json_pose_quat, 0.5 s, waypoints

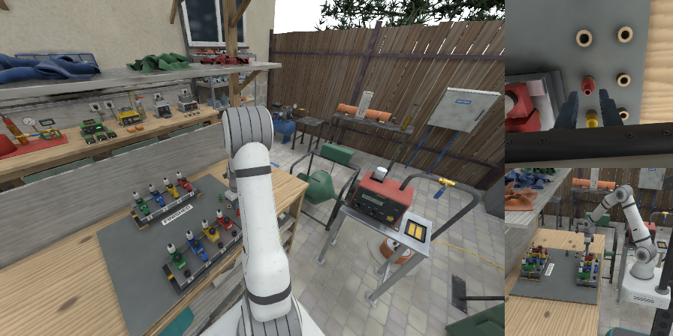R 493 -187 87, 1 0 -100, 17 -99 0, 28. Base. Camera -7 98 728, 65 -49 -58, -60 -80 0
{"arm": {"position": [0.493, -0.187, 0.087], "rotation": [0.002, 0.996, 0.084, 0.005], "gripper": 0.028}, "base": [0.000, 0.000, 0.000]}

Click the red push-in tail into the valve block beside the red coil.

{"arm": {"position": [0.494, -0.186, 0.061], "rotation": [0.000, 0.996, 0.085, 0.004]}}
